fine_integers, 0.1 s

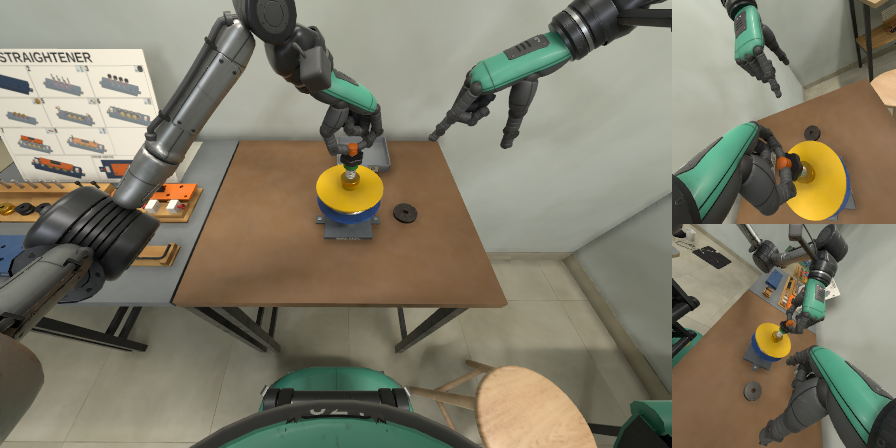R 482 -219 1047, -1 0 -100, 17 99 0, 69, tips 15 -10 124, 16 104 124, 6 44 81, -10 40 66, -21 39 59. L 488 -27 1014, 0 0 -100, -39 92 0, 5, tips 18 -32 106, 18 -60 109, 6 -45 63, -10 -42 56, -22 -42 51. Base. Head 0 45. Camera 143 0 1267, 60 0 -80, 0 -100 0
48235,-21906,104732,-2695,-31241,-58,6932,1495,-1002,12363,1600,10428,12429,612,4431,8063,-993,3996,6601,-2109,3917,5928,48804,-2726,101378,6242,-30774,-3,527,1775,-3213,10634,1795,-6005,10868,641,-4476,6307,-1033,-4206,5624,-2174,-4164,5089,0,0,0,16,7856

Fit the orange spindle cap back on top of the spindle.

48202,-21907,104741,-2696,-31244,-58,7096,1469,-1141,12296,1538,10514,12393,656,4358,7500,-1000,3998,6553,-2158,3906,5927,48754,-2732,101436,6253,-30780,-16,0,1836,-3641,10377,2009,-5300,10476,642,-4535,6239,-1063,-4207,5631,-2092,-4080,5138,16,20,2,14,7845
